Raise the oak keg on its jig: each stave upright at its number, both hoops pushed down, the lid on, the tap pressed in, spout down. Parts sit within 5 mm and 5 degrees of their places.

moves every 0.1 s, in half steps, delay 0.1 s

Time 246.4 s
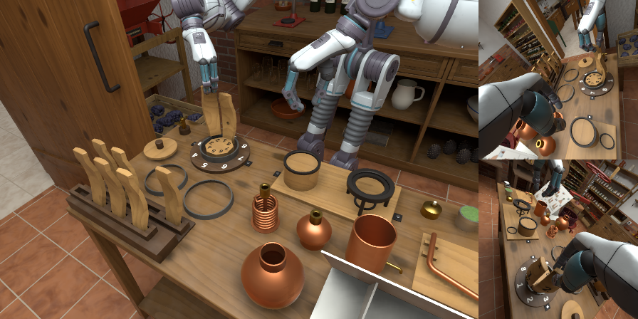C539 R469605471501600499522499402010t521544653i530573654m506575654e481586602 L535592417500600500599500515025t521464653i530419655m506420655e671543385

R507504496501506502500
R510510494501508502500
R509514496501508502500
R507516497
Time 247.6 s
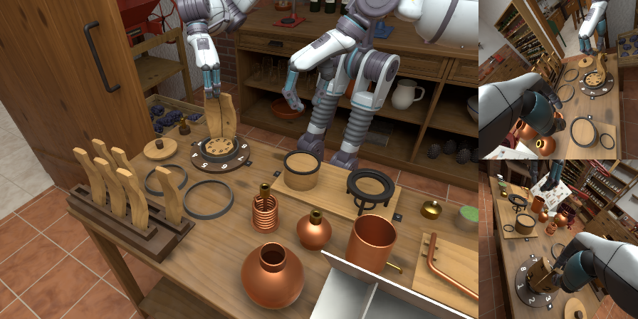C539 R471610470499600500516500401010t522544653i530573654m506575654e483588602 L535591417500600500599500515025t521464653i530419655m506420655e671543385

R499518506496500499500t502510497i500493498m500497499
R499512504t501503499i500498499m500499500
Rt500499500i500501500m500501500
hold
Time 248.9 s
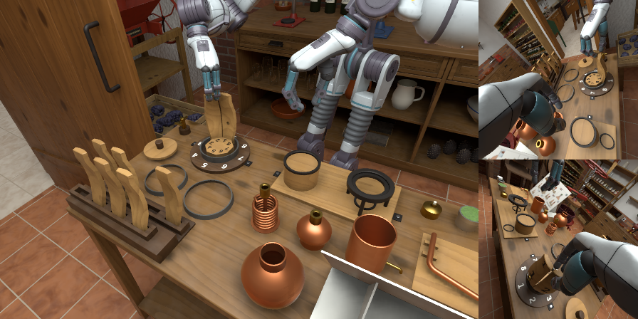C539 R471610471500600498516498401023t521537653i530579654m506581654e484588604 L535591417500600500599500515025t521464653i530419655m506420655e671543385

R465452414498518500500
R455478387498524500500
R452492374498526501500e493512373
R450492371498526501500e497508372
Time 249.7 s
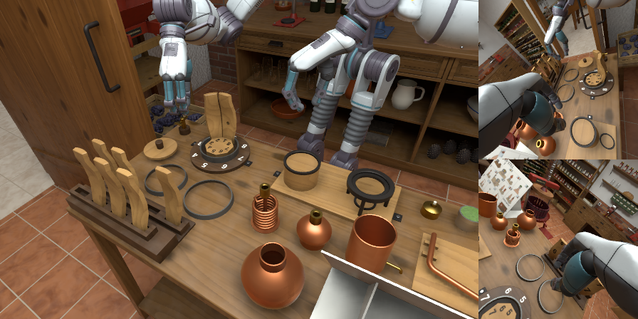C539 R454599429500600496486496401025t521536653i530580654m506581654e479587560 L535591417500600500599500515025t521464653i530419655m506420655e671543385

R450496373497528503500
R450494371497528503500e498450388
R450494371495526505500e492436395
R447492375495526505500e501434391
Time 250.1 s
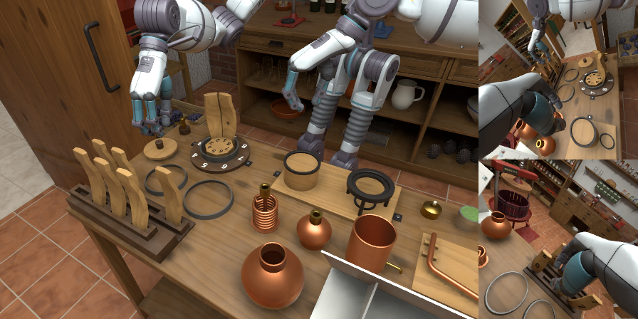C539 R444598403499600495467495406025t521536653i530580654m506581654e479580535 L535591417500600500599500515025t521464653i530419655m506420655e671543385

R450496381495526503500
R456498391497524503500
R470506425497516505500
R483516459497510505500
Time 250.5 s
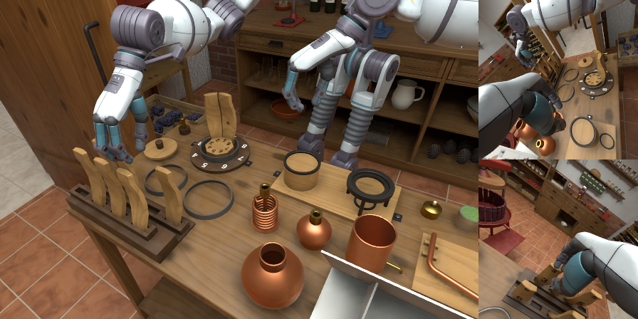C539 R434597378498600494451494413025t521536653i530580654m506581654e481566511 L535592417500600500599500515025t521464653i530419655m506420655e671543385

R490520489
R497508497
hold
hold
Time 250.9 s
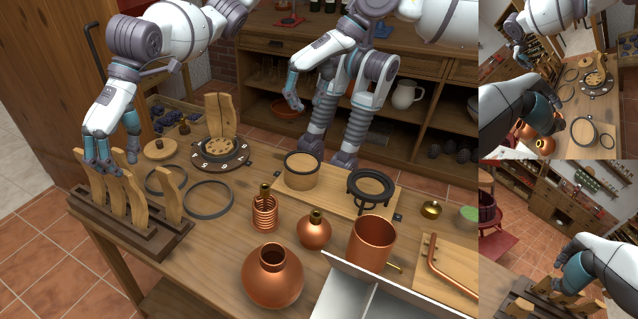C539 R432599373495600493447492415025t521536653i530580654m506581654e484563506 L535591417500600500599500515025t521464653i530419655m506420655e671543385

R500504500
hold
hold
hold
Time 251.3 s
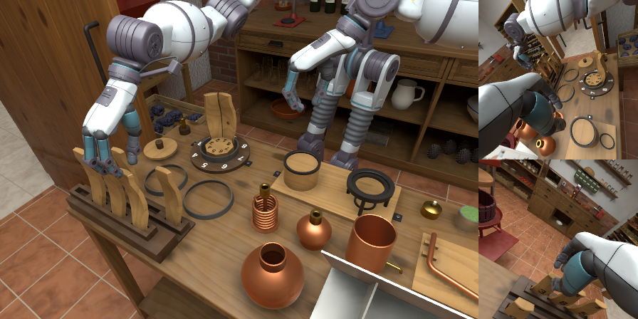C539 R432599372495600493447491415025t521536653i530580654m506581654e484564506 L535592417500600500599500515025t521464653i530419655m506420655e671543385

R498508500t500503500i500497500m500498500
R499518498t500502500i500499500m499500500
R499530498t500507499i500496499m500499500
R499534498t500501500i500499500m500498500
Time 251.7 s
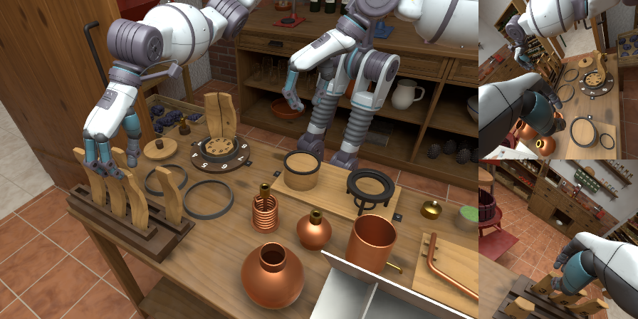C539 R432602372495600493447492415022t522538653i530578654m506580654e484564506 L535592417500600500599500515025t521464653i530419655m506420655e671543385

R498530500t500502500i500498500m500499500
R498522500t501506498i500495499m500498499
R500510500t500501500i500499500m500498500
R500504498t500501501i500497501m500497501
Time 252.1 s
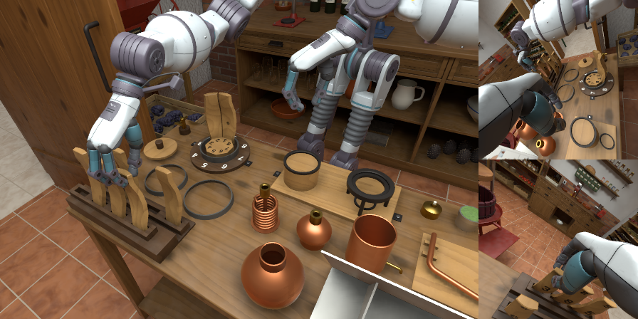C539 R431607372495600493447491415014t522542652i530575654m506578653e485565506 L535591417500600500599500515025t521464653i530419655m506420655e671543385

Rt499495501i500502501m500497501
Rm500496500
Rm500495500
Rt500499500m500495500
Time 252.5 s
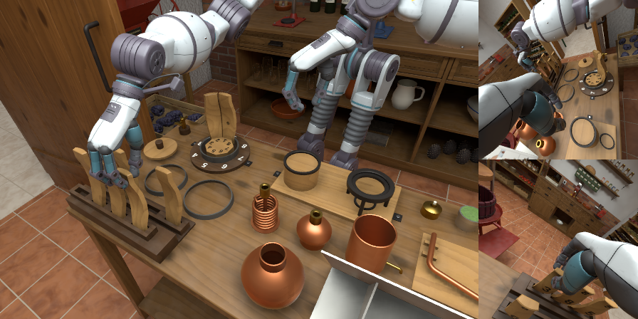C539 R431608372495600493447491415017t521538653i530576655m506574654e486565506 L535592417500600500599500515025t521464653i530419655m506420655e671543385

Rt500501500i500498500m500500499
Rt501507499i499494499m500499499
Rt501513497i499491497m500497498
Rt502515496i500491497m500495498
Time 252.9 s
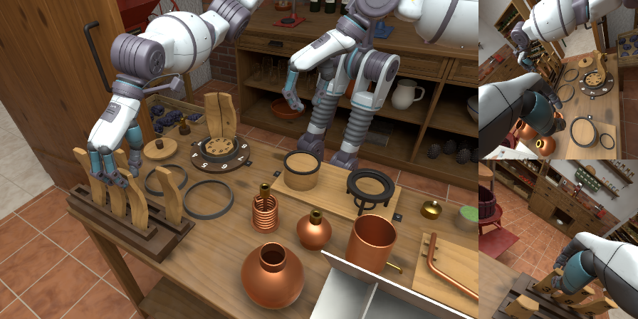C539 R431608372495600493447491415012t522541653i530573654m506573654e486565506 L535592417500600500599500515025t521464653i530419655m506420655e671543385

Rt501513496
R502496500t501513496i500492497m500494498
R501484502t501513496i499491497
R503468507
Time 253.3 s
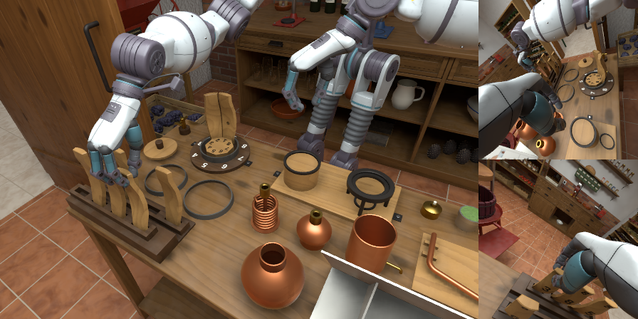C539 R431607372495600493447491415010t522542652i530572654m505572654e486565506 L535591417500600500599500515025t521464653i530419655m506420655e671543385

R504450528
R506444555
R507464592e469540587
R511486620500494498500e469552614
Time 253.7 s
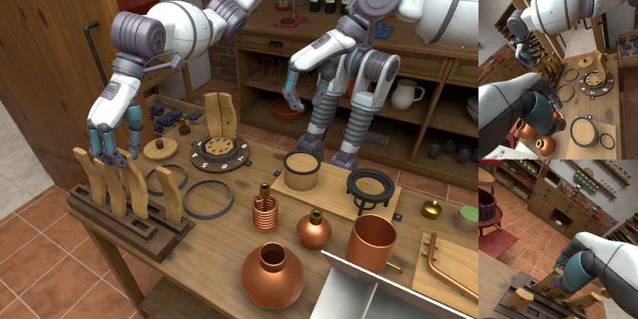C539 R432597379494600493447491416010t522542652i529572654m505572654e483567511 L535592417500600500599500515025t521464653i530419655m506420655e671543385

R520506632502478499500e468552628
R529510628504458499500
R537514620505440497500
R541514613505430497500
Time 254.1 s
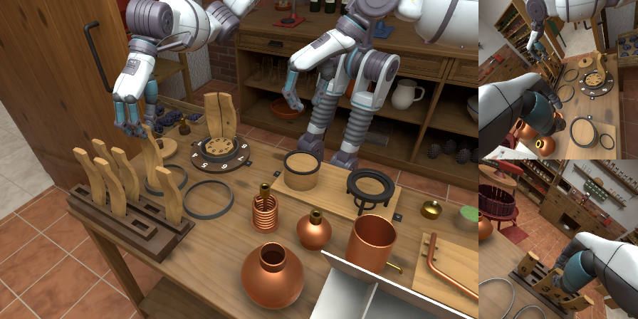C539 R437598405495600493465491407010t522542652i529572654m505572654e476577536 L535592417500600500599500515025t521464653i530419655m506420655e671543385

R542514611505426497500
R544516611507426497500
R542514611507426497500
R542514611507426497500
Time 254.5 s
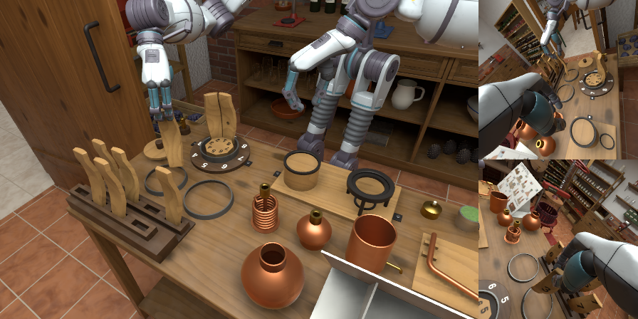C539 R446601428497600494516495401010t522542652i529572654m505572654e471578558 L535591417500600500599500515025t521464653i530419655m506420655e671543385

R542516611507424497500
R544516609507426497500
R543514605507428496500
R539512598507434496500
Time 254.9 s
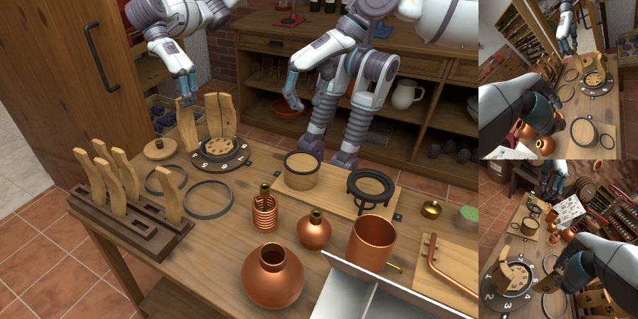C539 R455604451499600497563498422010t522542652i529572654m505572654e468576572 L535591417500600500599500515025t521464653i530419655m506420655e671543385

R528510572505450497500
R518508547504468499500
R509504523505484497500
R502500509502494499500
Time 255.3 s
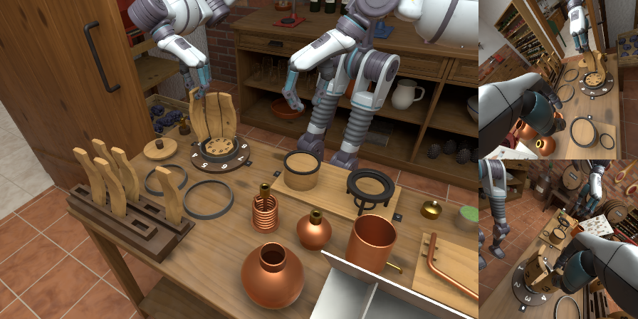C539 R460605464500600499584500446010t522542652i529572654m505572654e467574579 L535591417500600500599500515025t521464653i530419655m506420655e671543385

hold
R502502500
Rt500513496i500492497m501494497
R500500500
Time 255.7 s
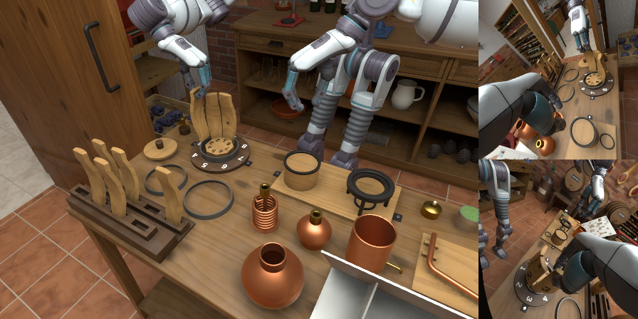C539 R460605465500600499585499447010t522542652i529572654m505572654e466574579 L535592417500600500599500515025t521464653i530419655m506420655e671543385

hold
hold
hold
R506504501
R512508503500500502500
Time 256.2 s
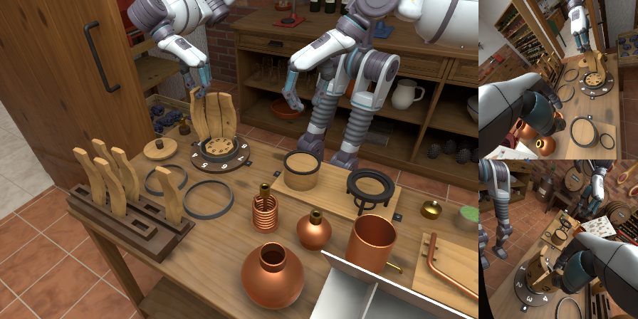C539 R460605465500600500585499447010t521542653i529572654m506572654e466574579 L535592417500600500599500515025t521464653i530419655m506420655e671543385

R512514503
R506516501
R502514500498500501500
R502512500
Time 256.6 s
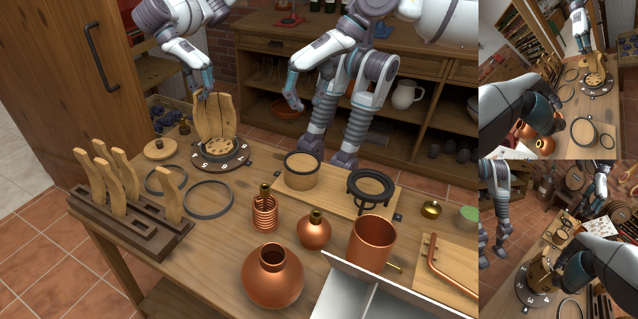C539 R462608465500600499585500447010t521542653i529572654m506572654e467575580 L535591417500600500599500515025t521464653i530419655m506420655e671543385

R500506500
hold
hold
hold
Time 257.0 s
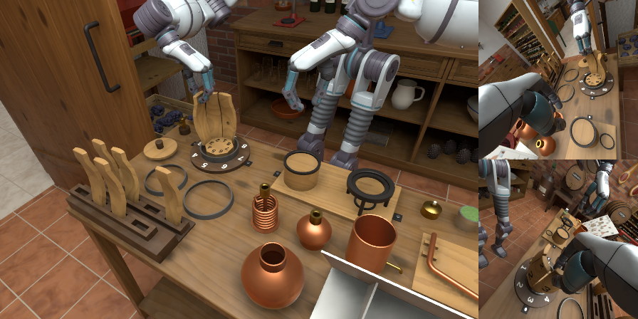C539 R462610465499600498584500447010t521542653i529572654m506572654e468576581 L535591417500600500599500515025t521464653i530419655m506420655e671543385

R500508502
R497516503499500498500
R495520503499500496500
R493518503t500510497i500495498m500495498
R496512501t500503499i500498499m500498499
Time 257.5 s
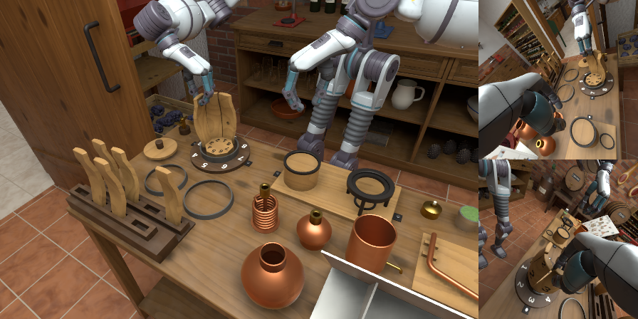C539 R462612466501600498585498447010t521542653i529572654m506572654e469577581 L535592417500600500599500515025t521464653i530419655m506420655e671543385

R500504502498500500500t500499500i500501500m500501500
hold
Ri500501500m500501500
Rt500499500i500501500m500501500
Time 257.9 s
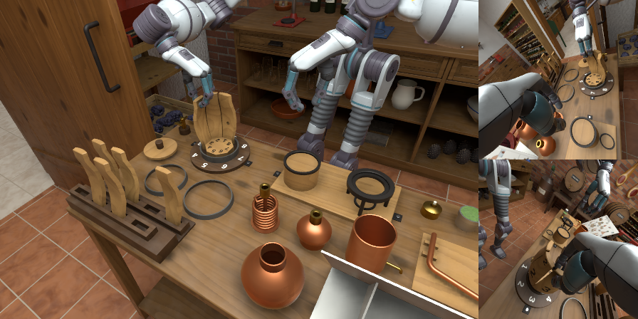C539 R461614466501600497584497447013t521540653i529573654m506573654e469577582 L535592417500600500599500515025t521464653i530419655m506420655e671543385

Ri500502500m500502500
Rt500498500i500501500
R500498500i500501500
R500486500t500496500i500504500m500505500
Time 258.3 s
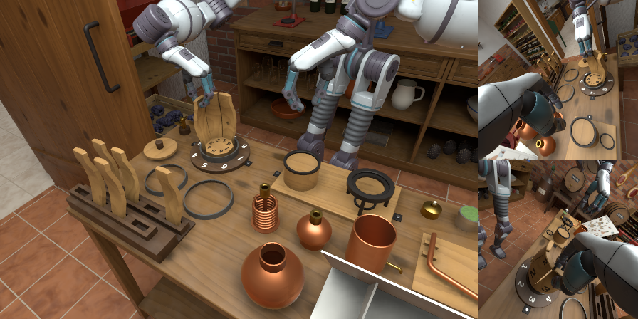C539 R461614466501600497584497447016t521539653i529575654m506575654e469577582 L535592417500600500599500515025t521464653i530419655m506420655e671543385

R499470498i500505500m500505500
R489446485500510500500m500504500
R477436468500522500500i500502501
R457454440498542500500
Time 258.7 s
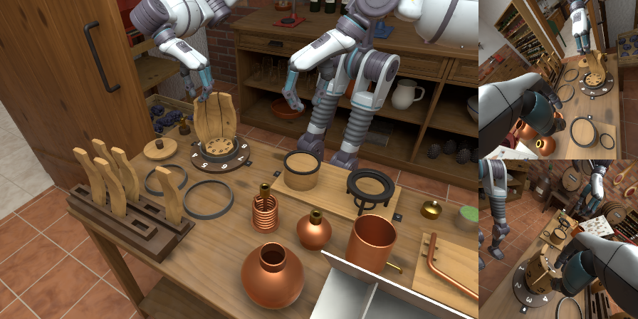C539 R460606464501600497582497443024t521536653i529580654m506580654e468575581 L535591417500600500599500515025t521464653i530419655m506420655e671543385

R441484418499558498500
R431502408497568497500
R428502405496570499500
R428502405496570501500
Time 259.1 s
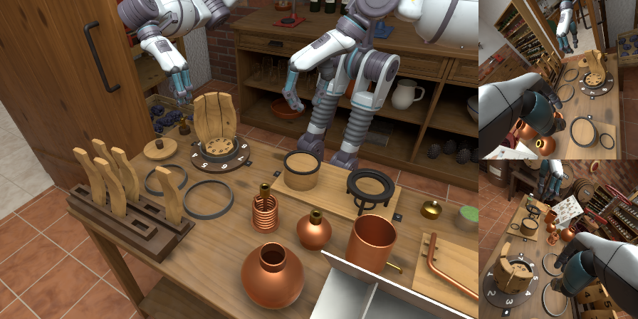C539 R448602447502600496552496415025t521536653i529580655m506580654e467575573 L535592417500600500599500515025t521464653i530419655m506420655e671543385

R428502403495570503500
R430504403495572503500
R430504403495572503500
R430504403495570503500
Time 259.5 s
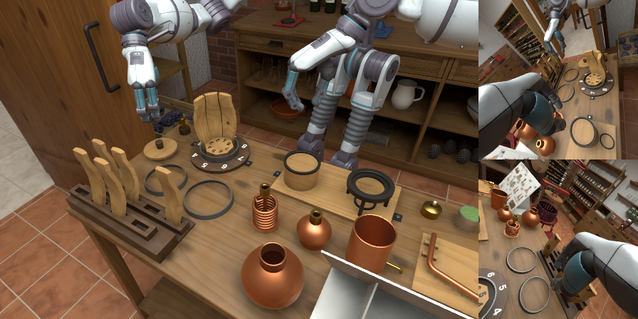C539 R433603428500600495505495400025t521536653i529580655m506580654e468575560 L535591417500600500599500515025t521464653i530419655m506420655e671543385

R430504403495570503500
R435506409495566503500
R443508421497558503500
R463516448497538503500
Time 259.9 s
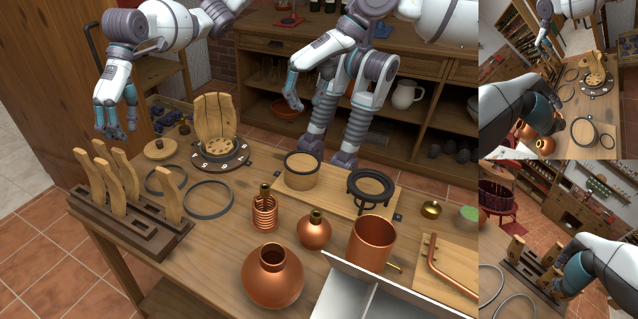C539 R419604408498600493458493409025t521536653i529580655m506580654e472574542 L535591417500600500599500515025t521464653i530419655m506420655e671543385

R481522475499518504500
R493522494499506504500
hold
hold
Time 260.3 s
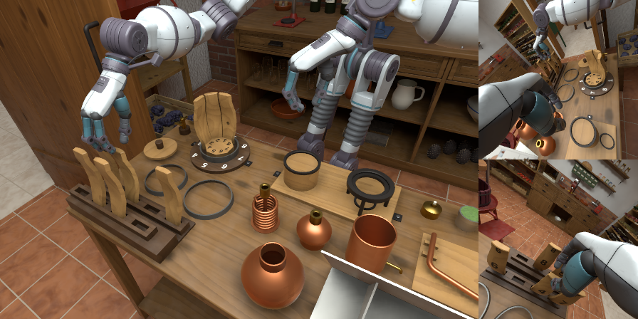C539 R415607403496600493447492415025t521536653i529580655m506581654e474573533 L535592417500600500599500515025t521464653i530419655m506420655e671543385

hold
hold
R500502500
hold
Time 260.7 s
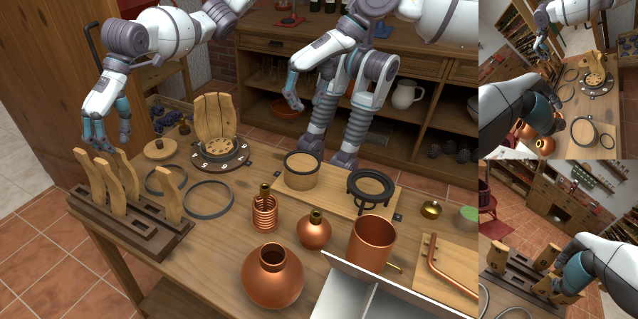C539 R415607403495600493447492415025t521536653i529580655m506581654e475574533 L535592417500600500599500515025t521464653i530419655m506420655e671543385

hold
R500508500t500502501i500497500m500497500
R500518498t500502500i500497499m500499500
R500530498t501507498i500494498m500497499
R499534498t500501500i501500500m500500501
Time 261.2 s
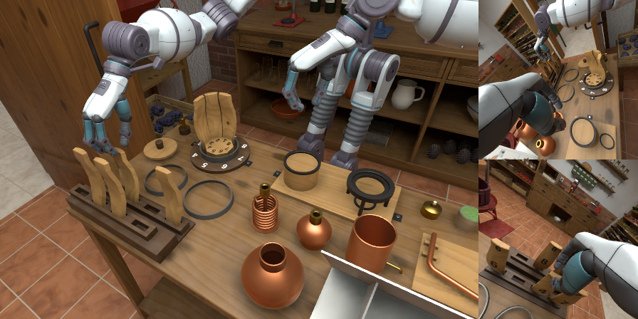C539 R415610403496600493447492415021t521537653i529577654m506579654e475574533 L535592417500600500599500515025t521464653i530419655m506420655e671543385

R496530499t500504500i500498500m500498500
R498524500t500497501i500502501m500499500
Rt500501501i500498501m500496500
Rt500503500i500497500m500495500
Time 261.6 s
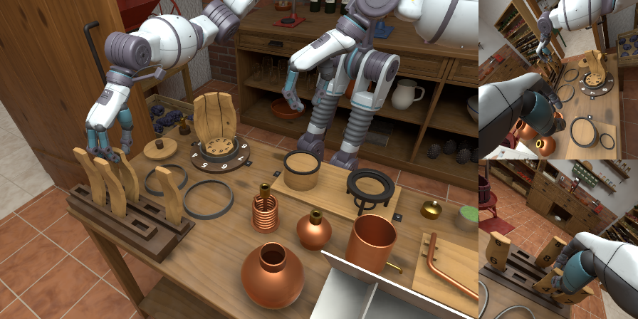C539 R415615403496600493447492415017t522539653i530577654m506577654e476576533 L535591417500600500599500515025t521464653i530419655m506420655e671543385

Ri500495500m500495500
Rt500505500i500494500m500495500
Rt500501500i500499500m500499500
Rt500507498i500497499m500498499
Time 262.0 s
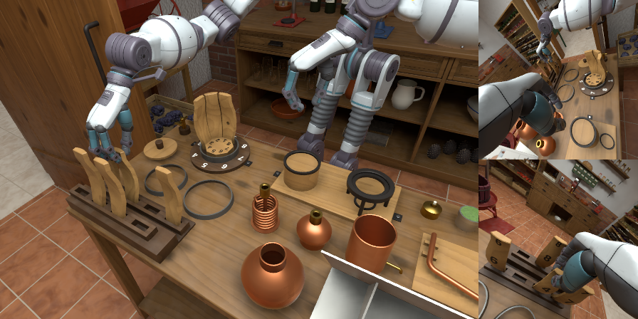C539 R415615403495600493447492415012t522541654i530572655m506572655e477576533 L535591417500600500599500515025t521464653i530419655m506420655e671543385

R500502500t501514496i500494497m500497498
R500498500t501517494i500491496m500495497
R500484500
R503468503500498500500t501516495i499489496m501493497
R513450515500484500500
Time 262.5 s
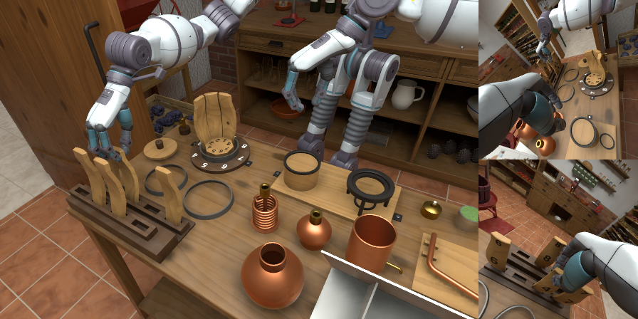C539 R415614403495600493447492415010t522543653i530573654m505573654e476576533 L535592417500600500599500515025t521464653i530419655m506420655e671543385

R524446530502466500500
R535462545502448500500
R541486551502434500500
R546504556502426499500
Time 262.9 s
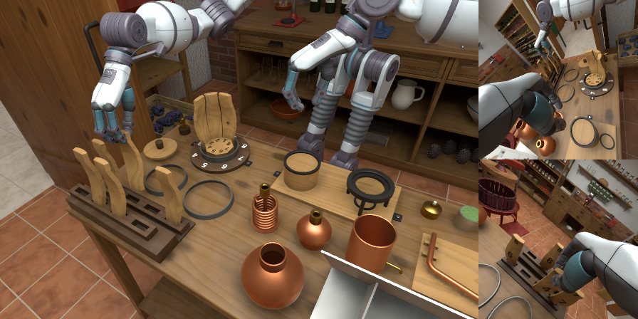C539 R421605409496600493472492404010t522543653i529572654m506573654e472574540 L535591417500600500599500515025t521464653i530419655m506420655e671543385

R547502554502424499500
R547498554504424499500
R547500554504424499500
R547500554504424499500
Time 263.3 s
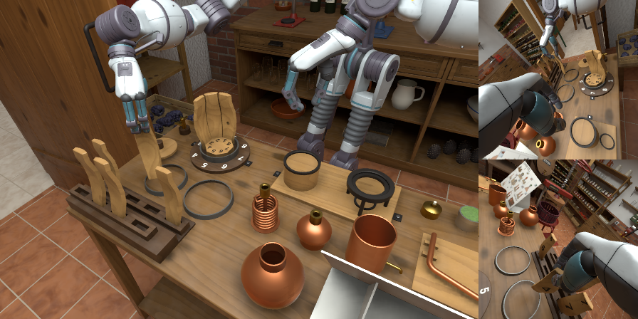C539 R430605421498600494525494403010t522543653i529572654m506572654e468572548 L535591417500600500599500515025t521464653i530419655m506420655e671543385

R547502554504424499500
R547500554504424499500
R547500554504426499500
R547500554504426499500
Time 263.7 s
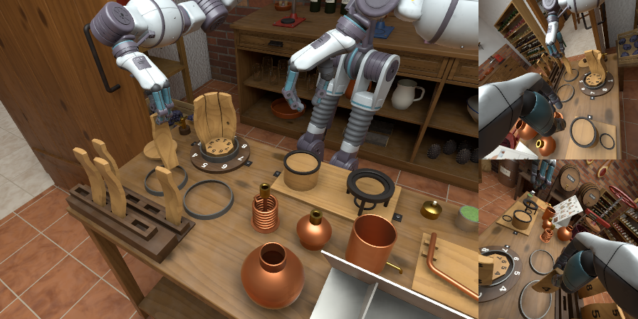C539 R440605432500600495571496429010t522543653i529572654m506572654e466569549 L535592417500600500599500515025t521464653i530419655m506420655e671543385

R549502555506424499500
R549502553506424499500
R547500552506424499500e481468492
R548500550506426499500e469448503
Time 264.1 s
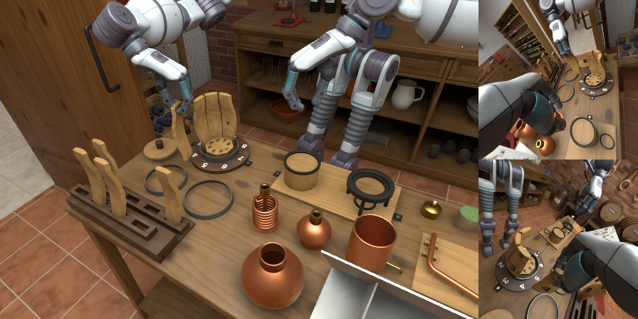C539 R450605443501600497597498475010t522543653i529572654m506572654e465567548 L535592417500600500599500515025t521464653i530419655m506420655e671543385

R544500549506432499500e461434509
R532500540504448499500e468442507
R520500527502466499500e479456503
R511500513502482499500e485468501
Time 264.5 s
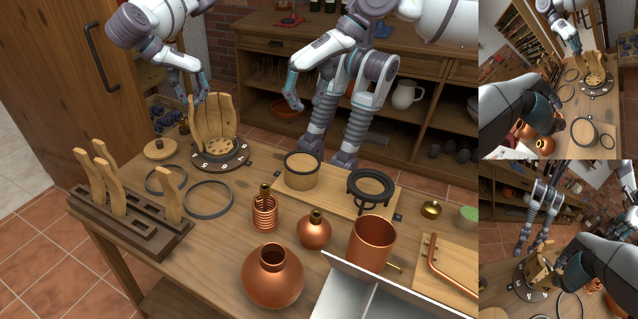C539 R457605452500600500599500517010t522543653i529572654m506572654e458556549 L535591417500600500599500515025t521464653i530419655m506420655e671543385

Re490478498
R502502500
hold
hold
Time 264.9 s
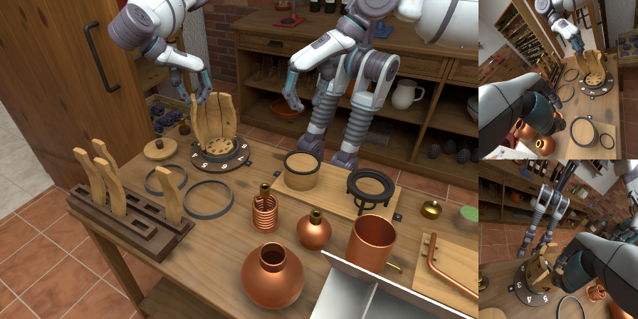C539 R458606453501600501598499522010t522543653i529572654m506572654e456551550 L535592417500600500599500515025t521464653i530419655m506420655e671543385

hold
hold
R503504505500498502500
R506510510498496501500
R505516512498496501500
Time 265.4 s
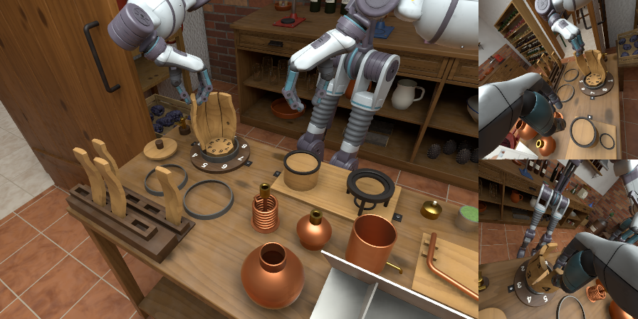C539 R458606454500600501597499523010t522543653i529572654m506572654e456551550 L535591417500600500599500515025t521464653i530419655m506420655e671543385

R504516509498498501500
R503514503
R502512500
hold
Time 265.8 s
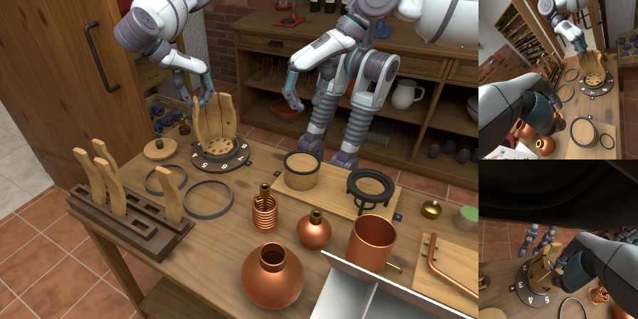C539 R459609455499600499597501524010t522543653i529572654m506572654e456553552 L535591417500600500599500515025t521464653i530419655m506420655e671543385

hold
hold
hold
R498508500
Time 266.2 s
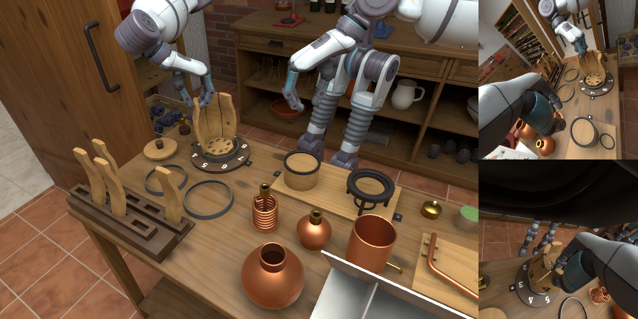C539 R459610455499600499597501524010t522543653i529572654m506572654e456553552 L535591417500600500599500515025t521464653i530419655m506420655e671543385

R494516499500500498500
R494520499501500496500
R494518499501500496500t501512496i500492498m500495498
R496512499t500504499i500497499m500498499
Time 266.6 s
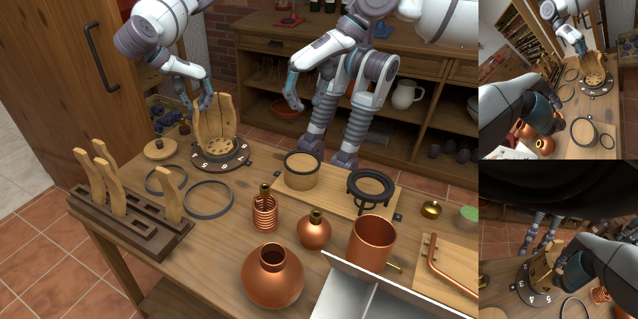C539 R459613455501600499597499524010t522543653i529572654m506572654e457554551 L535592417500600500599500515025t521464653i530419655m506420655e671543385

Rt500499500i500500499m500501500
Ri500501500
Ri500501500m500501500
Rt500499500i500501500m500501500
Rt500497500i500503500m500503500
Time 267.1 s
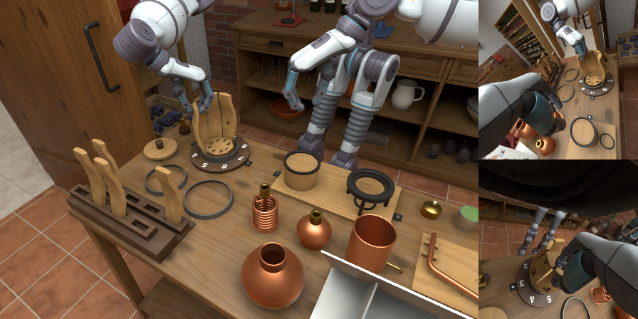C539 R458614455502600500597498524013t522541653i529574654m506574655e457555551 L535592417500600500599500515025t521464653i530419655m506420655e671543385

hold
Rm500503500
hold
R500496500t500499500i500502500m500502500 L498500500
R500482500t500496500i500505500m500505500 L484500496500496500500
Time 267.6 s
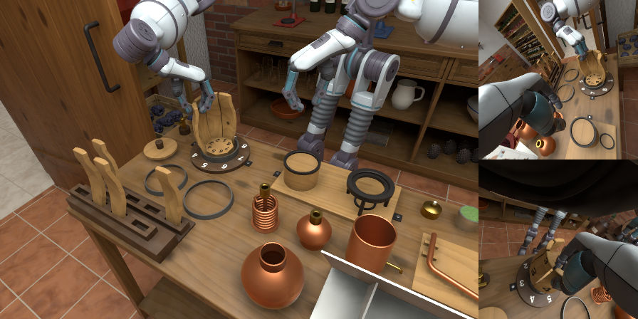C539 R458614455502600500597498524019t521538653i529577654m506578655e457555551 L535591417500600500599500515025t521464653i530419655m506420655e671543385

R501464502500502500500t500492500i500508500m500508500 L465502490500492500500
R510438511500512500500t500490500i500510500m500510500e485478527 L432502482500486502500
R526422522500526500500t500489500i500511500m500510500e481480555 L403504475500482502500
R546436540500548500500t500489500i500511500m500511500e486496595 L382502470498478501500
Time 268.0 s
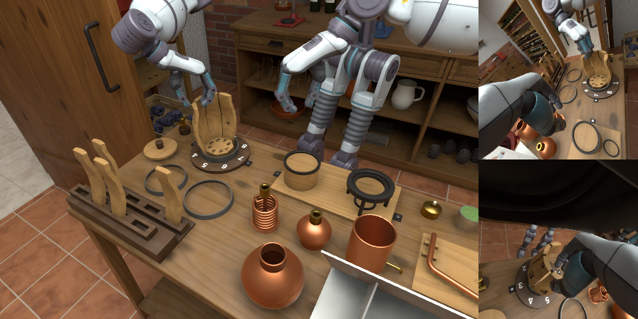C539 R459607456501600500598499521035t521531653i529585654m506586655e456553553 L528592415500600500598500520025t521465653i530419655m506420655e664549385

R562468558500566498500t500490500i500509500m500509500e498516631 L372504468498474501500
R564486569500576498500e506518647 L370504469495472503500
R552488568499578498500e512508651 L370502469495474503500
R528490562499578498500 L370502467495474503500
